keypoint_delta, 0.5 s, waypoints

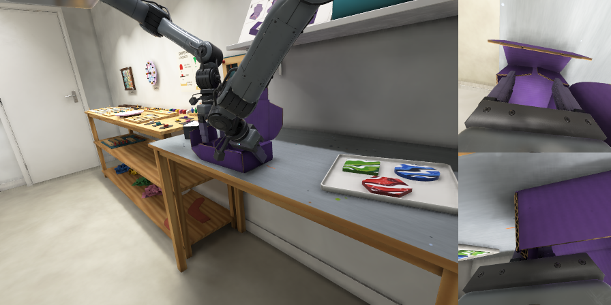R 73 255 710, 47 77 44, -68 0 73, 16. L -75 211 855, -1 100 0, 74 1 67, 75. Base. Camera 1083, -3 31 95, 100 9 0

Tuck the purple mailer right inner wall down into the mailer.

R500507498498496511509497498 L499509502501500502494498496 B500500500
